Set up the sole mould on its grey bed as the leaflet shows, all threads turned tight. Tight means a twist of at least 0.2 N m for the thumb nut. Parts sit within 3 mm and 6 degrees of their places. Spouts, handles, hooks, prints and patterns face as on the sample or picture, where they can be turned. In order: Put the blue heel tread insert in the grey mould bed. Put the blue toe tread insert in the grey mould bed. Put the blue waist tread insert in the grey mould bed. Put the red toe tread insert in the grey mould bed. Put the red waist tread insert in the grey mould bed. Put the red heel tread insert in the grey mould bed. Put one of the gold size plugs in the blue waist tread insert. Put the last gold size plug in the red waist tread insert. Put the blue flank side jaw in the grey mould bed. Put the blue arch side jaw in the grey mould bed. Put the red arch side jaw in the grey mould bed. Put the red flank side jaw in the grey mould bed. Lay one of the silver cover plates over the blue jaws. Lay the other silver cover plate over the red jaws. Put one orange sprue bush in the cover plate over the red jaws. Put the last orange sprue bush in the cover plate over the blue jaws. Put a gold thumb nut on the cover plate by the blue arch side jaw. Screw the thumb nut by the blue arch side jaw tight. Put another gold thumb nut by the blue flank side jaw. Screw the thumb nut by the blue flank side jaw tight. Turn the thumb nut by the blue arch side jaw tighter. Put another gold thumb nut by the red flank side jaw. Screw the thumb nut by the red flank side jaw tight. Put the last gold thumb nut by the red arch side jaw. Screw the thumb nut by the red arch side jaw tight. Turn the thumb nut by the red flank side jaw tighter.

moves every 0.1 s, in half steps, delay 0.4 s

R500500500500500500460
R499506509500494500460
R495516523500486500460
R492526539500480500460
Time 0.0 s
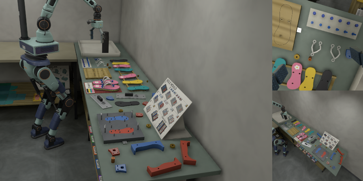C524 R421644830499600501428499570138e356524801

R491534548500474500460
R491538554500468500462
R490544561500462500500
R488546563499462498500
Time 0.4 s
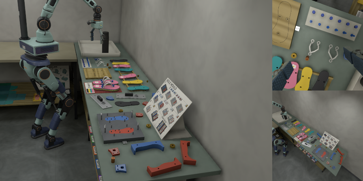C524 R421646834499600501424499564111e357524802

R487544566499462498500
R487546566500462500500
R488546563502464499500
R488544562502464499500
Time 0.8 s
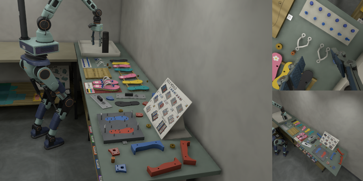C524 R419655846499600500410499543066e363528807

R488542562502464499500
R491538554500468500500
R493534545500472500500
R493530534502480499500
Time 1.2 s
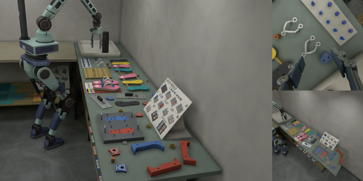C524 R416665860500600500401500516066e369535815

R495528523502486499500
R498520511
R500508506
hold
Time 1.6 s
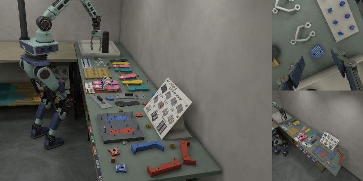C524 R414673871499600499400499493066e374542822

hold
hold
R503500501500504500500
R503500503499512498500
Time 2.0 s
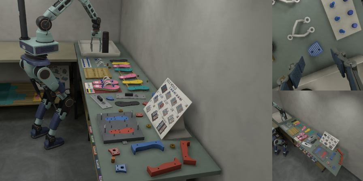C524 R414676874500600500401500489066e376545825

R504500505499518498500
R505500507500520500500
R505500509500522500500
R505502509500524500500
R505502509500524500500
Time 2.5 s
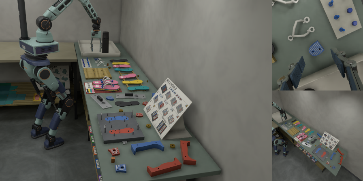C524 R414676874500600500400500495066e375545825

R505508507500520500500
R503528503502512499500
R503546501
R500560500
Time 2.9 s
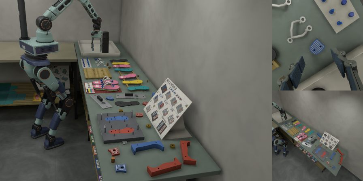C524 R415677876500600500401500512066e375546827

R501560502500500500500
R500554500
R499544498
R499532498
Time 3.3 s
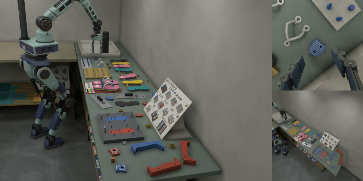C524 R416684877500600500402500520066e376549830

R500522500
R501512502
hold
hold
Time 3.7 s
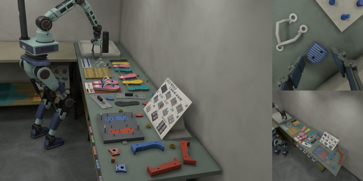C524 R416695876500600500402500520066e380556834

R500498500500500500475
R500500500
hold
hold
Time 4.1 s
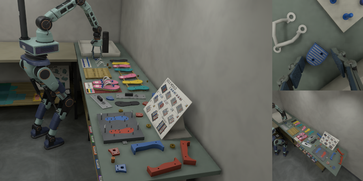C524 R416697877500600500402500520066e381559835

hold
hold
hold
hold
